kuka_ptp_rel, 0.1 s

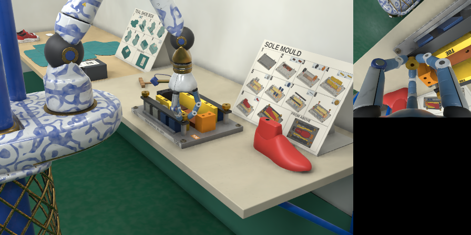R joints 1 27 -20 129 19 27 -60, 393 -111 914, 0 0 -100, 91 41 0, 23, tips 0 -19 145, 17 7 146, -17 11 146. Torso joints 591. Base. Camera -317 -1254 1487, 47 79 -40, 85 -52 -1

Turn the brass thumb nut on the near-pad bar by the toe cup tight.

PTP_REL {A1 -2.70, A2 0.59, A3 -3.01, A4 -0.04, A5 2.77, A6 0.65, A7 10.43}
GRIP(8.0)
SET_index({index_x -0.9, index_y 1.0, index_z 0.0})
